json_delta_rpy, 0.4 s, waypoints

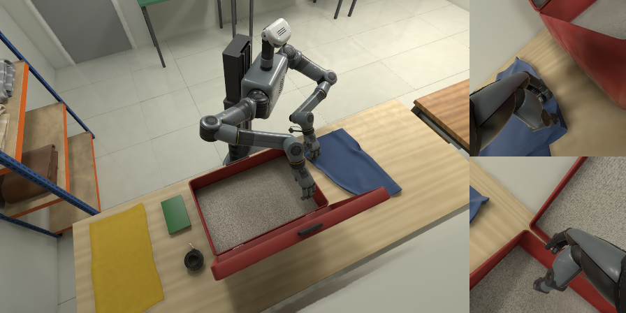R 417 -470 188, -1 0 -100, 80 -60 0, 69, tips 17 4 124, 27 90 125, 6 90 125, -16 90 121. L 393 -169 17, 0 0 -100, -80 59 0, 34, tips 17 -22 123, 26 -73 124, 6 -73 124, -15 -74 121. Base. Camera 358 -988 1172, -25 47 -85, 91 42 -4

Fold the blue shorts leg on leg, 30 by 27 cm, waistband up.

{"right": {"position": {"x": 0.7, "y": -0.3, "z": -0.5}, "rotation": {"roll": 0.0, "pitch": 0.1, "yaw": 0.0}, "grip": 0.73, "thumb": {"thumb_x": 0.1, "thumb_y": -0.1, "thumb_z": 0.0}, "index": {"index_x": -0.1, "index_y": 0.1, "index_z": 0.0}, "middle": {"middle_x": 0.0, "middle_y": 0.2, "middle_z": 0.0}, "ring": {"ring_x": -0.2, "ring_y": 0.1, "ring_z": 0.0}}, "left": {"position": {"x": 3.5, "y": -1.9, "z": -4.2}, "rotation": {"roll": 0.2, "pitch": 0.2, "yaw": 0.1}, "grip": 0.30, "thumb": {"thumb_x": 0.4, "thumb_y": -8.1, "thumb_z": -1.1}, "index": {"index_x": 0.0, "index_y": 3.7, "index_z": -0.5}, "middle": {"middle_x": 0.0, "middle_y": 1.2, "middle_z": 0.4}, "ring": {"ring_x": 0.0, "ring_y": 5.0, "ring_z": 0.0}}}
